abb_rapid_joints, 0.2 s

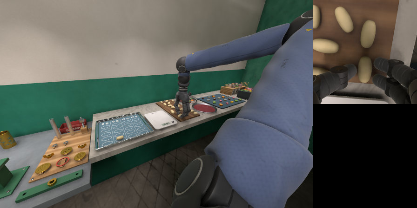R joints 29 133 -38 118 -70 31 -54, 337 -758 40, 0 0 -100, -89 45 0, 26, tips 0 -25 176, 15 24 178, -15 24 178. Torso joints 373. Base. Head -56 22. Camera 103 -84 406, 52 -77 -38, -83 -56 0
MoveAbsJ [29.0,132.9,-37.9,117.9,-70.4,31.1,-54.1], vmax, fine, tool0;
g_MoveTo 26.5;
Set_thumb [0.0,-25.1,176.4];
Set_index [15.2,23.8,178.4];
Set_middle [-15.2,23.9,178.2];
Set_torso [373.2];
Set_base [0.0,0.0,0.0];
Set_head [-56.2,22.2];

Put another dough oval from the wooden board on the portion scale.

g_MoveTo 21.3;
Set_thumb [0.0,-21.1,176.4];
Set_index [15.2,18.9,178.4];
Set_middle [-15.2,18.9,178.2];
